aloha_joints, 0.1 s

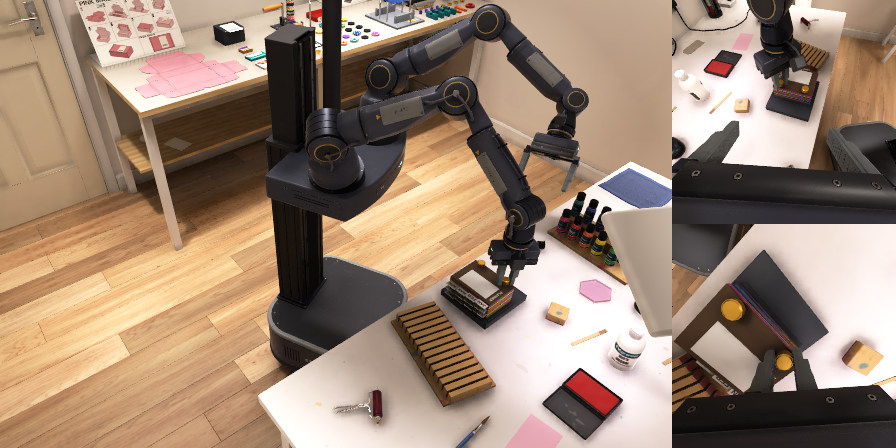R joints -27 77 -59 73 48 55 33, 582 -207 840, 0 0 -100, 88 48 0, 21. L joints -3 54 2 67 28 63 69, 590 16 1013, -6 -72 -69, -98 17 -10, 110. Torso joints 573. Base. Camera 623 -1262 1826, -35 69 -64, 89 45 0
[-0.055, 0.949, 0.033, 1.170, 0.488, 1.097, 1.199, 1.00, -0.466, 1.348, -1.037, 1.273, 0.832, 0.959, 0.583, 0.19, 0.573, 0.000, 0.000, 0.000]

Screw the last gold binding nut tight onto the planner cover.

[-0.055, 0.949, 0.033, 1.170, 0.488, 1.097, 1.199, 1.00, -0.464, 1.348, -1.037, 1.270, 0.829, 0.960, 0.578, 0.32, 0.573, 0.000, 0.000, 0.000]
